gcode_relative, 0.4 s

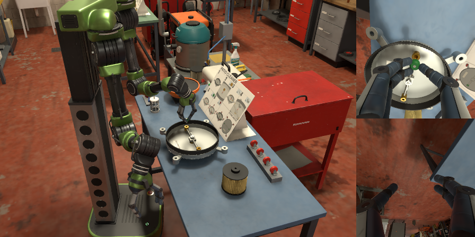R 256 -673 170, 22 -20 -96, 74 67 3, 75, tips 0 -46 145, 12 45 147, -12 46 146. L 410 -30 141, -4 -3 -100, 89 45 -5, 11, tips 0 15 145, 12 -15 147, -12 -11 146. Base. Camera 383 -1490 1099, -1 84 -55, 100 0 -2

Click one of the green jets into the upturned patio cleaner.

T1 G91 G1 X0.0 Y0.0 Z0.0 A0.0 B0.0 C0.0 S75.4
T2 G91 G1 X1.0 Y0.5 Z-15.5 A0.0 B0.0 C0.0 S0.0
